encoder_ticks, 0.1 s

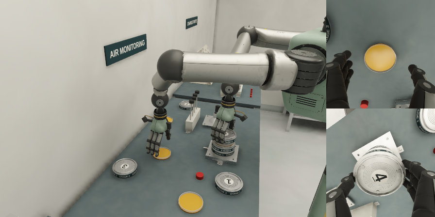R joints 96 -8 -109 106 -69 1 114, 339 100 111, -1 1 -100, 1 100 1, 102, tips 0 -62 145, 23 52 147, 0 57 147, -23 53 147. L joints 96 43 -123 89 -61 5 -121, 552 309 58, 0 0 -100, 22 -98 0, 124, tips 0 72 144, 23 -70 147, 0 -70 146, -23 -70 147. Torso joints 779. Base. Camera -90 949 681, 63 -65 -43, -72 -70 -1
3145,1959,811,3255,1266,2059,3340,102,0,-62,145,23,52,147,0,57,147,-23,53,147,3138,2535,649,3061,1355,2102,668,124,0,72,144,23,-70,147,0,-70,146,-23,-70,147,779,0,0,2048

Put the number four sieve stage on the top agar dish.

3129,1954,797,3245,1274,2044,3334,87,0,-40,147,23,39,147,0,42,148,-23,40,147,3137,2534,649,3060,1355,2102,668,124,0,72,145,23,-70,147,0,-71,146,-23,-70,147,779,0,0,2048
